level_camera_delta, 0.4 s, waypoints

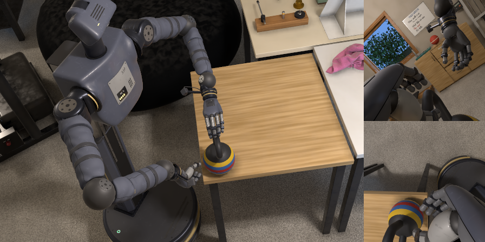R -147 1440 969, 56 37 74, -19 93 -32, 34, tips 15 22 124, 21 71 125, 4 71 125, -13 72 122, -28 74 109. L -84 1411 1126, 5 82 -57, -5 57 82, 52, tips 22 -16 125, 21 -83 126, 4 -83 125, -12 -84 121, -28 -86 109. Base. Camera 1640, -11 76 64, 99 14 0

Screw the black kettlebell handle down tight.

R501500499500500500500i500500500m500500500r500500500l500500500 L527500506500498501511t496511500i500500500m499499500l500500500 B500500500
